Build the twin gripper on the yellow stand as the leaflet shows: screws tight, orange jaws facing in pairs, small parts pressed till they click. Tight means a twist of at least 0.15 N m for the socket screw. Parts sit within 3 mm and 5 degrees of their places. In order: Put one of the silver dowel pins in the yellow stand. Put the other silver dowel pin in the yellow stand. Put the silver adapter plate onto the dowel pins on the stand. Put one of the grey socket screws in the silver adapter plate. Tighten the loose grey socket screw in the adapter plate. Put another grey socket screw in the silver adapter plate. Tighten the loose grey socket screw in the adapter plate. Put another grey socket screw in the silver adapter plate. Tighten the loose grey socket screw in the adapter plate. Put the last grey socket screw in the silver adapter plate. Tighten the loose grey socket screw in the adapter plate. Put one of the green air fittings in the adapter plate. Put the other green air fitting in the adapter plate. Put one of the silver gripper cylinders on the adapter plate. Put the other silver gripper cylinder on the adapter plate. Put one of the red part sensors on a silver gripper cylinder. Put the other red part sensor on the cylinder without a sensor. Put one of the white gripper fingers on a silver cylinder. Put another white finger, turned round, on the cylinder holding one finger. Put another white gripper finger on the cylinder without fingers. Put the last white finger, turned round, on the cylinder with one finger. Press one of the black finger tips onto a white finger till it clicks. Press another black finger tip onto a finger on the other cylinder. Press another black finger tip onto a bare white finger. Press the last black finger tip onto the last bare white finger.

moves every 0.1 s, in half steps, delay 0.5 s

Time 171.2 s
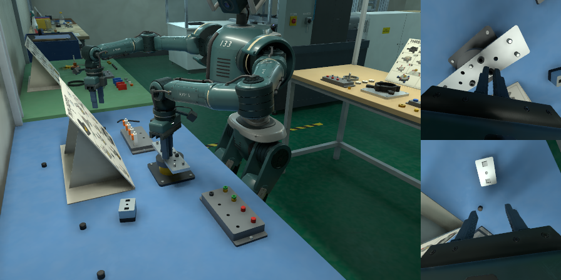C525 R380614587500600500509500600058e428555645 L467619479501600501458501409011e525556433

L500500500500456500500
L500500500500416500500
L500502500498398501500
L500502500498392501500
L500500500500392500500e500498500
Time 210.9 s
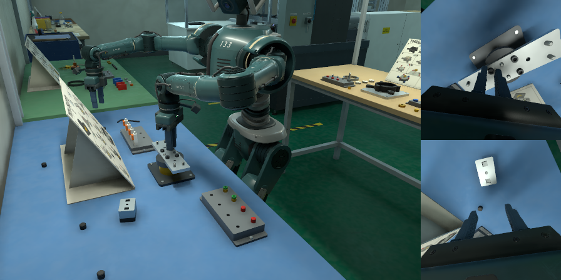C525 R380614587500600500509500600058e428555645 L468618495500600500477500403017e515552437

L500500500500396500500
L500500500500392500500
L500500500500392500500e498500501
L500500500500394500500
L500500500500394500500
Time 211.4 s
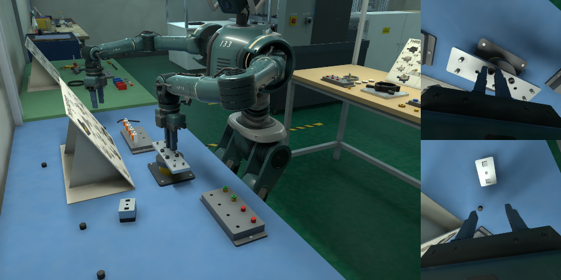C525 R380614587500600500509500600058e428555645 L468619494500600501570500429017e515552437

L502500499500394500500
L500500500500394500500e500504500
L500500500500394500500
L500500500500394500500e500502500
L500500500500394500500
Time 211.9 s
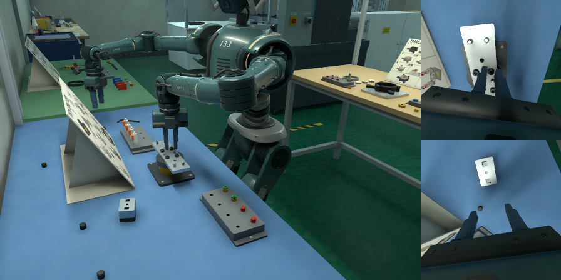C525 R380614587500600500509500600058e428555645 L468619494500600500598500522017e515553437

L500500500500394500500
L500500500500394500500e500502500
L500500500501392502500
L500500500501394502500
L500500500502392499500e500500500
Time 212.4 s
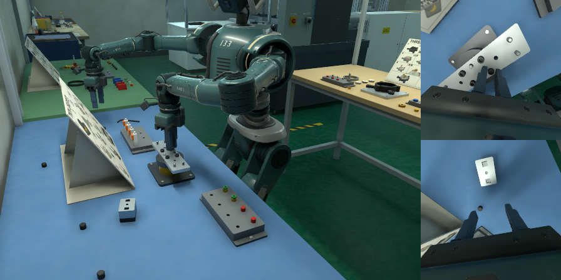C525 R380613587500600500509500600058e428555645 L468618494500600500534500594017e515554436

L500500500502394499500
L500500500500394500500
L501500502500402500500
L500500500500438500500
L500500500500478500500
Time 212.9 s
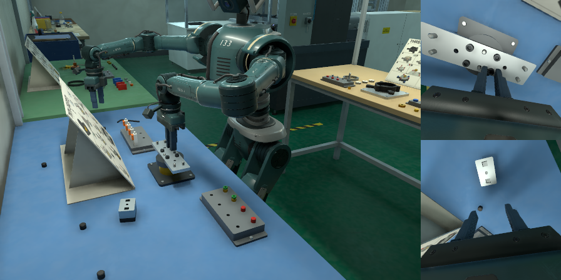C525 R380614587500600500509500600058e428555645 L468619494500600500439500579017e516556436

hold
L500500500500500500483
hold
hold
hold
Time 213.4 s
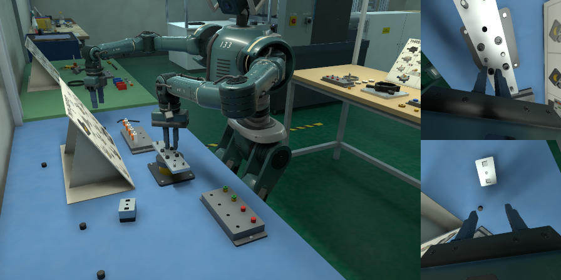C525 R380614587500600500509500600058e428556645 L468619494500600500401500513017e516557436

L500500500500508500500
L500500500500546500500
L500500500500588500500e500494500
L500500500500606500500
L500500500500608500500
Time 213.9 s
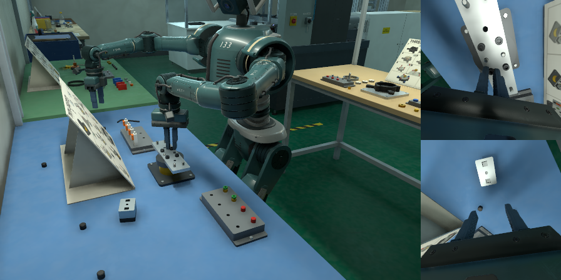C525 R380614587500600500509500600058e428556645 L468619494500600500401500512011e516557436

L500500500500608500500e498492501
L500500500500610500500
L500500500500610500500
L500500500500610500500
L500500500500610500500e498492501
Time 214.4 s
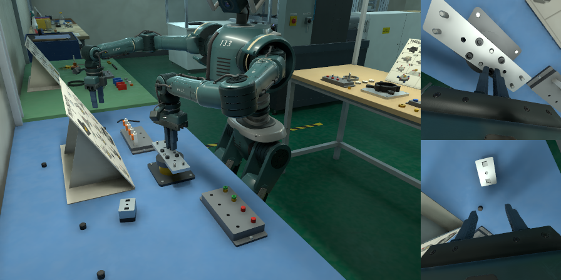C525 R380613587500600500509500600058e428555645 L468619494500600501429500570011e516556436

L500500500500608500500
L500500500500610500500
L500500500500608500500
L500498500500610500500e498492501
L500498500501610502500
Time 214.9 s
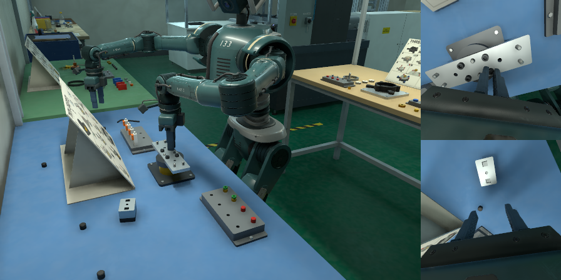C525 R380614587500600500509500600058e428555645 L468619494500600501523499597011e516555436

L500498500501610502500
L500498500498610501500e498492499
L500498500498610501500
L500498500500610500500
L500498500500610500500
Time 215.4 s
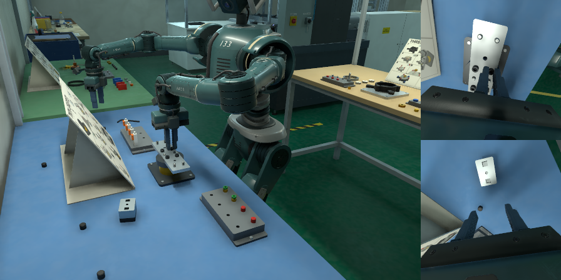C525 R380614587500600500509500600058e428555645 L468619494501600501595499530011e515554437

L500498500500608500500e502488499
L500498500500610500500
L500498500500602500500
L500498500500564500500
L500500500500524500500
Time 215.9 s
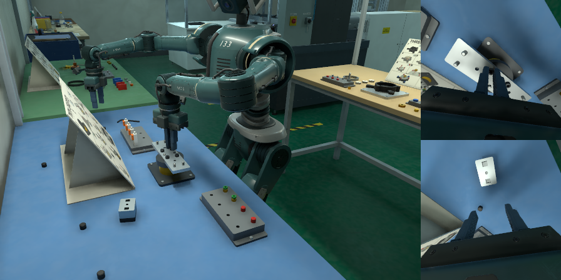C525 R380614587500600500509500600058e428555645 L468619494500600501574500433011e515553437

hold
hold
hold
hold
hold
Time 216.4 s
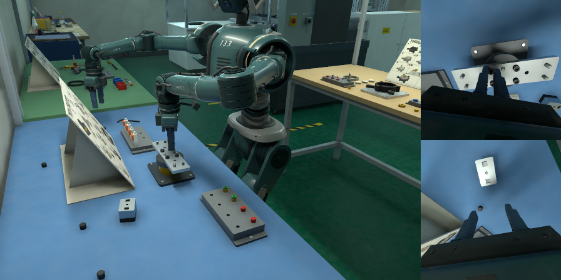C525 R380614587500600500509500600058e428555645 L468619494501600501506501400013e515551437

hold
L500502500
hold
hold
L500502500500500500514
L500502500500500500504
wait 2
L500496500
L500488500
L507478494501494502500
L516470485500480500500
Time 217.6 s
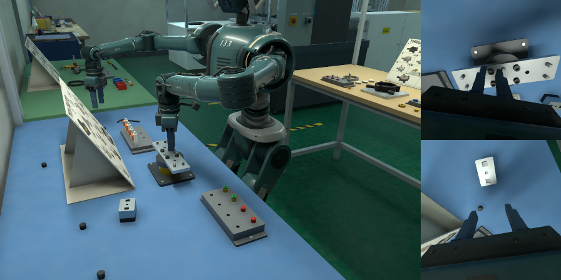C525 R380614587500600500509500600058e428555645 L468619495501600501504501400017e515552437

L529472471500460500511
L543482454500440500500
L552492445500428500500
L556500442500424500500
L556504442500424500500e595500488
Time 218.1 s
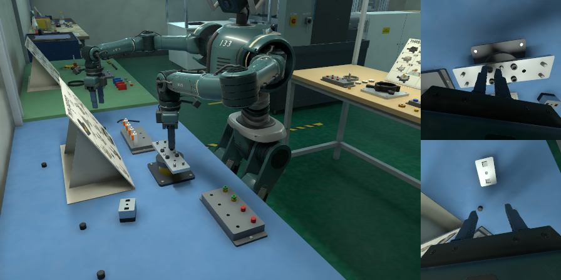C525 R380614587500600500509500600058e428555645 L469616494500600501506501400016e516551436

L556506442499424498500
L554506444499424498500
L556506444499424498500
L554506442500426500500
L554506442500426500500
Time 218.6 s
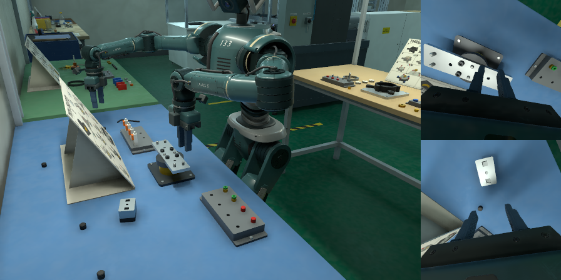C525 R380614587500600500509500600058e428555645 L482612480499600501564501423027e536550431

L554508444500424500500
L554510444500424500500
L553518447500428500500
L548528450499436498500e559508530
L535536462499454498500e537508520
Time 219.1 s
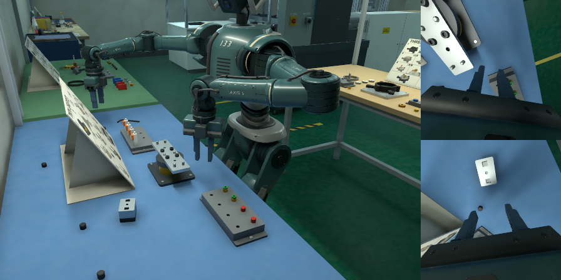C525 R380614587500600500509500600058e428555645 L497614464500600501599501485027e562552432

L516538483500478500500e514506511
L505528496500494500500
L500512500
hold
hold
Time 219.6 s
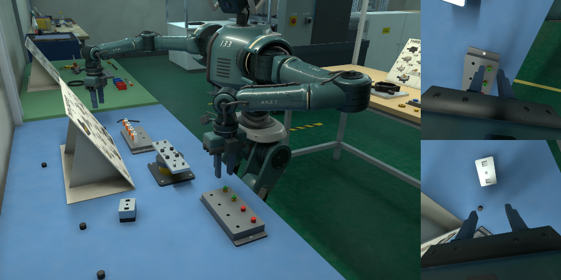C525 R380614587500600500509500600058e428555645 L510619450500600501587500549027e583554439

L497508497
L493518496
L494522495
L498522499500500500473
L500514500
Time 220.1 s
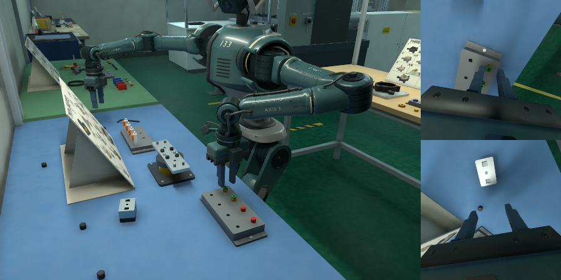C525 R380614587500600500509500600058e428555645 L511624449499600501585500553027e585554440

hold
hold
hold
hold
L500498500
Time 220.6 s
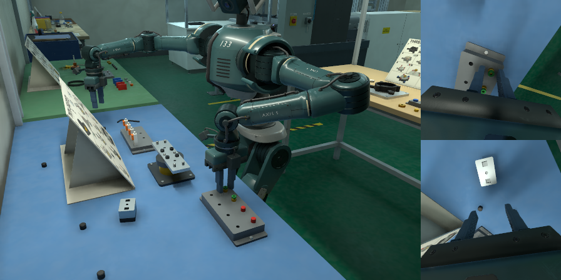C525 R380614587500600500509500600058e428555645 L510628448500600501585500553027e583554439

L500490500
L499478502
L490466509
L477460521
L455460545
L435464563
L424470573
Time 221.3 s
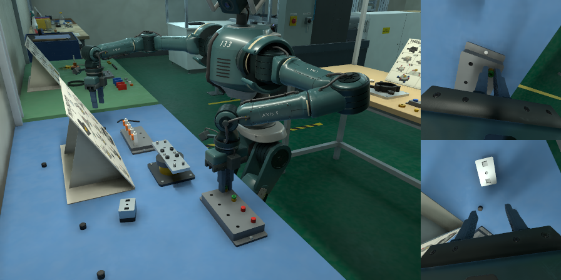C525 R380614587500600500509500600058e428555645 L510628448500600501585500553013e583554439

L419476578
L418478581e369482481
L418478583e363476495
L418478581
L419478578
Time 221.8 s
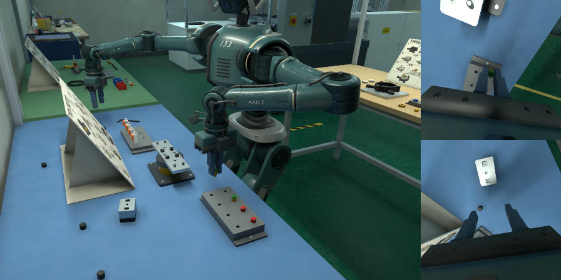C525 R380614587500600500509500600058e428555645 L501618457500600500585500553013e572553434

L421482578
L428490574
L442504559
L458518542
L477528521
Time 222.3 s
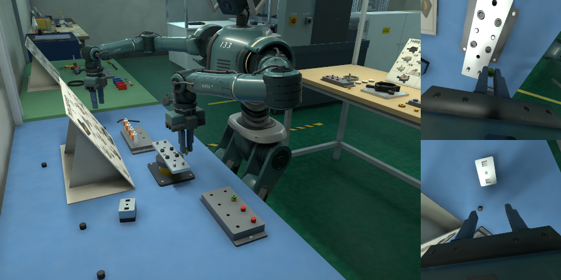C525 R380614587500600500509500600058e428556645 L479612479500600500585500553013e536549431

L492530507
L500520500
hold
hold
hold
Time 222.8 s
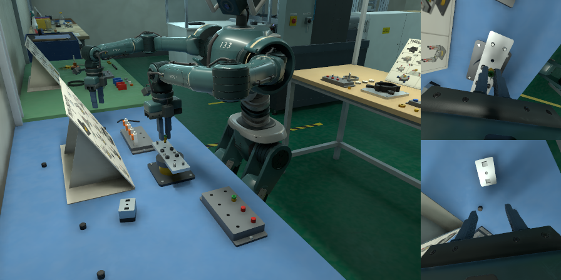C525 R380614587500600500509500600058e428556645 L462611497500600500585499553013e510548439

L502500501
L506504505498500501500
L505512503
L502520501
L500524500
L500526500
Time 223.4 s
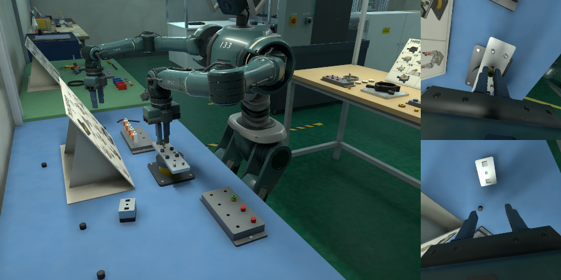C525 R380614587500600500509500600058e428556645 L461615498500600501585500553013e509550440

L502516499
L501514498
L501504498
L501496498
L501494498
